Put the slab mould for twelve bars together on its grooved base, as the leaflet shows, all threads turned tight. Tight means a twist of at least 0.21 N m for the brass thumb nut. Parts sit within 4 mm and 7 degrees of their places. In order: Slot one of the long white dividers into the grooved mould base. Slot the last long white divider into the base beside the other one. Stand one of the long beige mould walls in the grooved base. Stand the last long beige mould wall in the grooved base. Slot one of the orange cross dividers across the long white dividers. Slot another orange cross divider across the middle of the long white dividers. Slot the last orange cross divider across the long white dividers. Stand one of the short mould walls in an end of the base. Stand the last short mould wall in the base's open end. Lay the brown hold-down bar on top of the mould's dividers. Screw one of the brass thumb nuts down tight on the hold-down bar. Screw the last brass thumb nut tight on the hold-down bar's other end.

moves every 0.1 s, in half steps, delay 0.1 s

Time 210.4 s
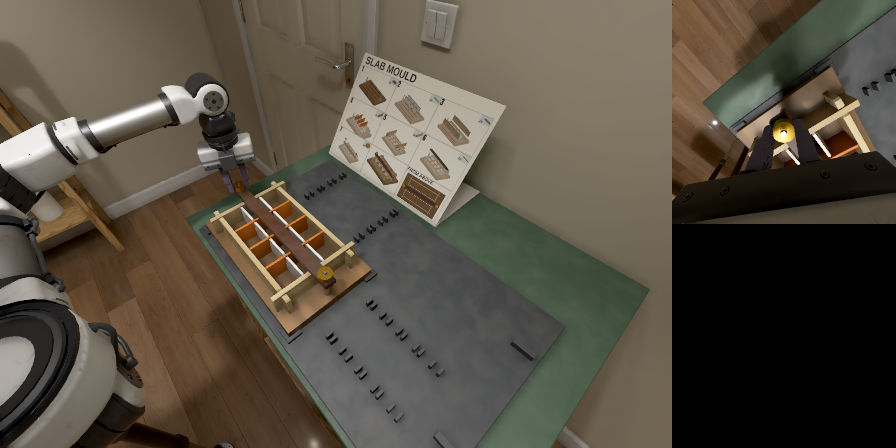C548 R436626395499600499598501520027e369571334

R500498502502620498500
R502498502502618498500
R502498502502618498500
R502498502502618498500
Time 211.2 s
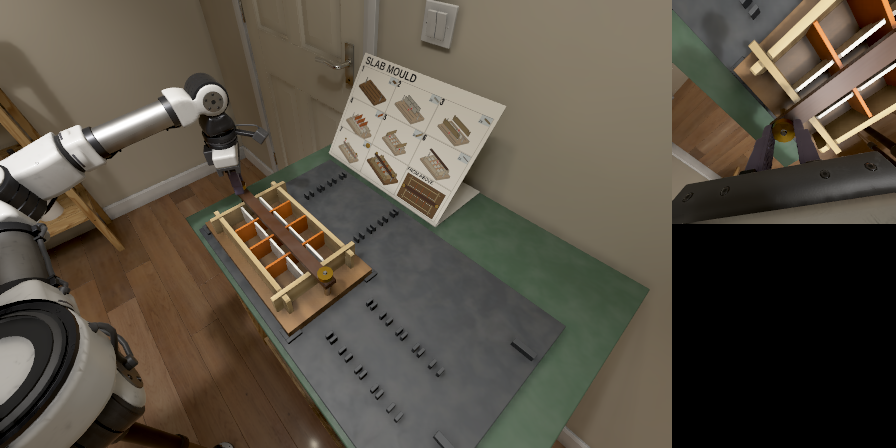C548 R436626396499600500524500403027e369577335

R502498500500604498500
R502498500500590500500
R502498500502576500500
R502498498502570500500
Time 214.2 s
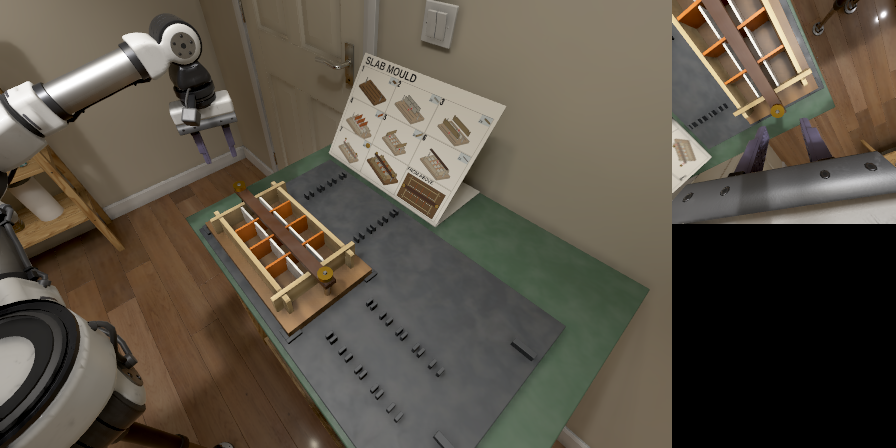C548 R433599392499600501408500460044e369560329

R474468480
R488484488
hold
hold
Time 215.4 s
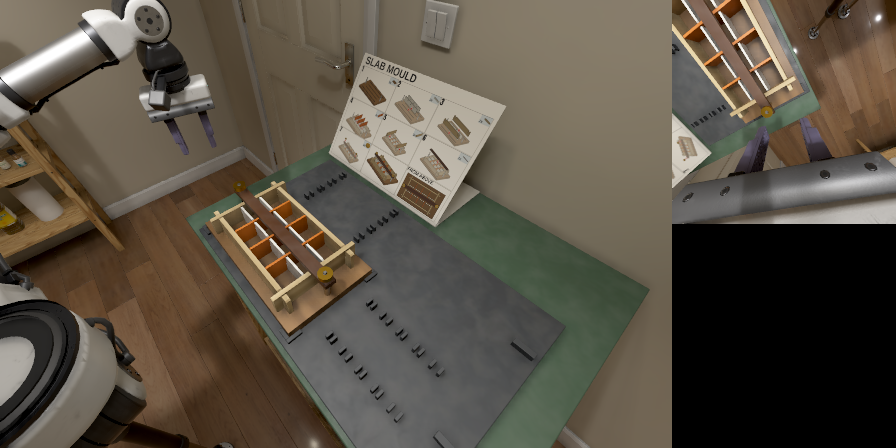C548 R427591387500600501408500460044e366556324

done
